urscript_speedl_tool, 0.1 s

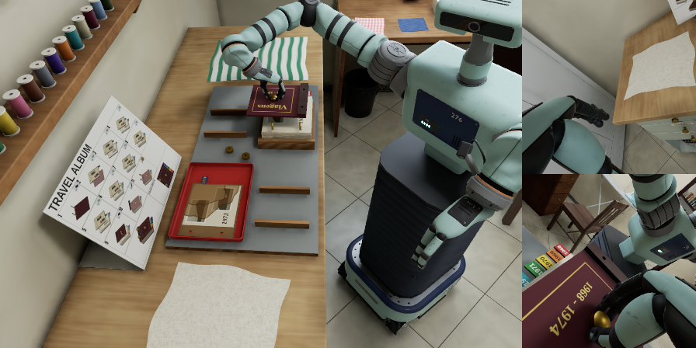R -20 744 990, 3 100 1, 99 -3 -15, 16, tips 12 24 105, 20 52 106, 5 53 105. L 261 593 337, 0 100 0, 83 0 56, 81, tips 13 10 103, 18 -89 104, 3 -90 105. Base. Camera 1798, -6 75 66, 100 8 0

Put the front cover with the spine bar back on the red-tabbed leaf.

speedl(in_tool([0.008, 0.024, 0.004, 0.02, 0.00, 0.71]), a=5) # right
rq_move(251) # right
set_thumb([0.000, 0.000, 0.000]) # right
set_index([0.000, 0.000, 0.000]) # right
set_middle([0.000, 0.000, 0.000]) # right
speedl(in_tool([0.000, 0.000, 0.000, 0.00, 0.00, 0.00]), a=5) # left
rq_move(0) # left
set_thumb([0.000, 0.000, 0.000]) # left
set_index([0.000, 0.000, 0.000]) # left
set_middle([0.000, 0.000, 0.000]) # left
set_base([0.000, 0.000, 0.00])
